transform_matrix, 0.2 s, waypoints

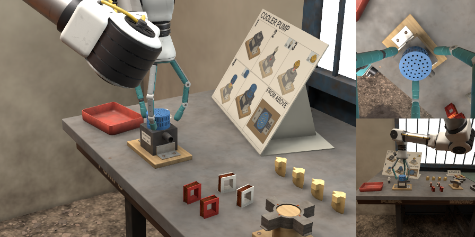R 447 -221 89, 0 0 -100, 19 -98 0, 76, tips 0 -44 200, 39 22 199, -39 22 199. Camera -300 -1288 609, 56 74 -37, 80 -60 0
matrix: 0.982 0.190 -0.003 0.447 0.190 -0.982 0.001 -0.221 -0.003 -0.001 -1.000 0.089; gripper: 0.076; thumb: 0.000 -0.044 0.200; index: 0.039 0.022 0.199; middle: -0.039 0.022 0.199

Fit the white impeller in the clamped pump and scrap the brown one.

matrix: 0.982 0.190 -0.003 0.446 0.190 -0.982 0.000 -0.220 -0.003 -0.001 -1.000 0.091; index: 0.038 0.022 0.200; middle: -0.038 0.022 0.200
